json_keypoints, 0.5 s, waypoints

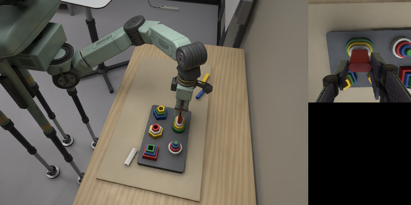R 742 -114 160, -1 -1 -100, -7 -100 1, 34. Base. Camera 724 -617 820, -10 61 -79, 98 17 0
{"arm": {"points": [742.5, -113.5, 280.0, 743.4, -87.3, 159.8, 739.9, -140.8, 160.1]}, "base": [0.0, 0.0, 0.000]}

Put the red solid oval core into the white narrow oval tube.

{"arm": {"points": [742.3, -113.5, 266.7, 742.9, -92.3, 146.5, 740.0, -136.1, 146.8]}, "base": [-0.4, 0.2, 0.000]}
